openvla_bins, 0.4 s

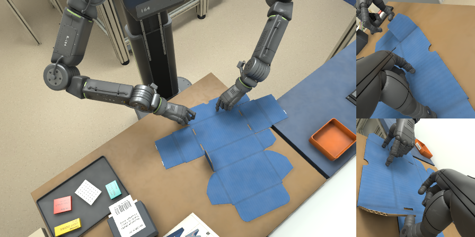R 24 4 1002, 31 49 82, 94 0 -35, 26, tips 14 14 89, 13 68 91, 5 37 63, -8 34 56, -18 32 50. L 195 -54 1067, 6 48 87, 88 -43 18, 50, tips 12 4 105, 13 -81 105, 5 -37 63, -9 -34 56, -18 -33 50. Base. Camera 938, -6 -47 -88

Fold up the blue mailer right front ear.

148 117 125 127 135 127 99 127 126 129 128 128 128 128 128 128 128 128 128 128 128 128 128 128 128 128 128 128 112 128 127 127 128 128 128 128 128 128 128 128 128 128 128 128 128 128 128
